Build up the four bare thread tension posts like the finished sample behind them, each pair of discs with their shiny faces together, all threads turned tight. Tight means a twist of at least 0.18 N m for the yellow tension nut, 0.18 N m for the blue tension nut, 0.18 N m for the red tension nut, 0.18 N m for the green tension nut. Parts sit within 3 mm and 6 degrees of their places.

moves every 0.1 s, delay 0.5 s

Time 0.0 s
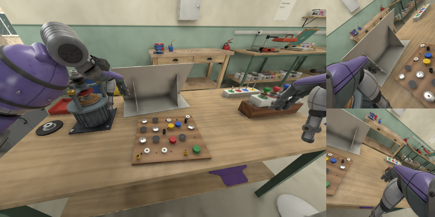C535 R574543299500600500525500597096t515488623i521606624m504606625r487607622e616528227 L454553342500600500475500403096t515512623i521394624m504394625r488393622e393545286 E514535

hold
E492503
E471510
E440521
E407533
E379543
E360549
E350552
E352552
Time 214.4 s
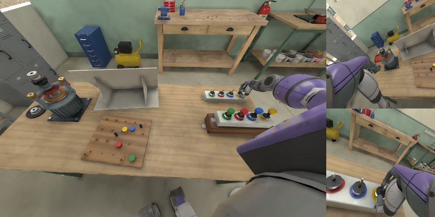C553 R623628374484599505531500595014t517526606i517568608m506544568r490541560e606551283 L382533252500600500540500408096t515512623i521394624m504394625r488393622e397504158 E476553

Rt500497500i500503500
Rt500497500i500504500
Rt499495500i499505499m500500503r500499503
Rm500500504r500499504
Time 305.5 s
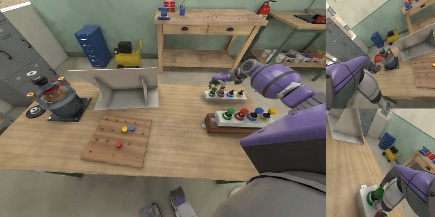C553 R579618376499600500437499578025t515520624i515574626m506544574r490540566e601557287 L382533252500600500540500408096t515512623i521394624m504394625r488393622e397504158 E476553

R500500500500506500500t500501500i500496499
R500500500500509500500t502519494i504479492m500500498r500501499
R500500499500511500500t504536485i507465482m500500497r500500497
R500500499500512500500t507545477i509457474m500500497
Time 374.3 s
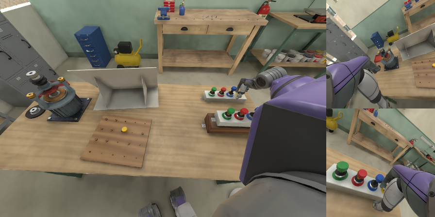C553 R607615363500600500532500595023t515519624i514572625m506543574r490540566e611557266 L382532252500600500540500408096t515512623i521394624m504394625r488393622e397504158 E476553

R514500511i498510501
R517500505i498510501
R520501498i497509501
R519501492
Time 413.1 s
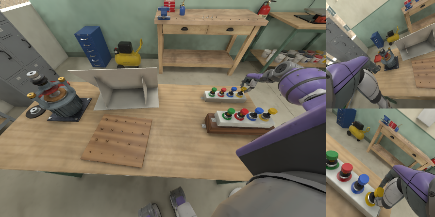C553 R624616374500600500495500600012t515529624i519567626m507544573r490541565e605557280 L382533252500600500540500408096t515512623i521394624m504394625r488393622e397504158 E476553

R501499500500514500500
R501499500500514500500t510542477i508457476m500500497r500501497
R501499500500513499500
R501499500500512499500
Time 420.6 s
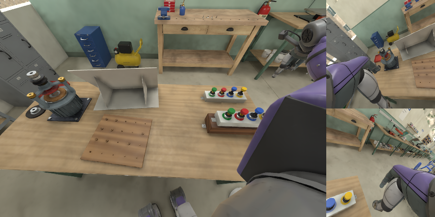C553 R633576358500600500582500557025t515520624i515574626m507544574r490540566e611551272 L382533252500600500540500408096t515512623i521394624m504394625r488393622e397504158 E476553

hold
hold
hold
hold
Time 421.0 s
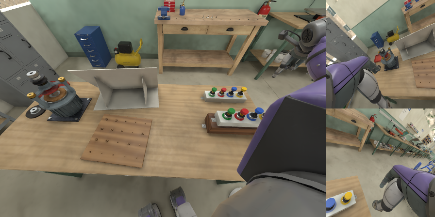C553 R633576358500600500582500557025t515520624i515574626m507544574r490540566e611551272 L382533252500600500540500408096t515512623i521394624m504394625r488393622e397504158 E476553

done
